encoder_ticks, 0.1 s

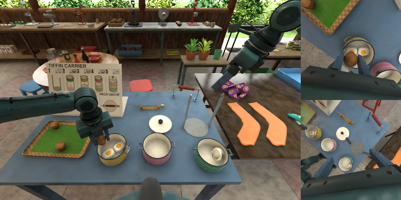R joints 102 59 -84 97 103 -83 -11, 508 -249 1150, 24 31 -92, 78 -63 -1, 110. L joints 83 49 -98 112 81 -81 93, 408 198 928, -1 2 -100, 48 -87 -2, 39. Torso joints 446. Base. Head 0 40. Camera 114 0 1384, 77 0 -64, 0 -100 0
3210,2716,1090,3153,3223,1108,1926,110,2991,2609,938,3327,2970,1126,3108,39,446,0,0,2048,2049,2503

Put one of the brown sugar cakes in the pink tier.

3208,2717,1089,3154,3222,1110,1926,110,2981,2505,950,3311,2964,1109,3229,38,447,0,0,2048,2050,2503
